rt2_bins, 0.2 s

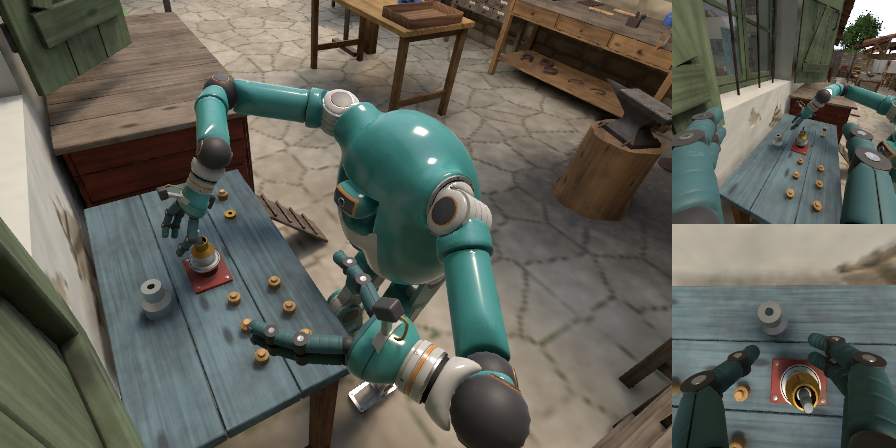R 566 -109 169, 54 6 -84, 7 -100 -3, 53, tips 0 -36 146, 12 34 147, -12 34 146. L 471 359 452, 35 -93 -7, -93 -36 2, 126, tips 0 75 145, 12 -74 147, -12 -74 147. Base. Camera 612 625 852, -41 -61 -68, -86 51 6

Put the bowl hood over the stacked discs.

0 161 144 113 128 118 147 146 128 128 128 128 128 128 128 128 128 128 128 128 128 128 128 0 128 128 128 128 128 128 128 128 128 128 128 128
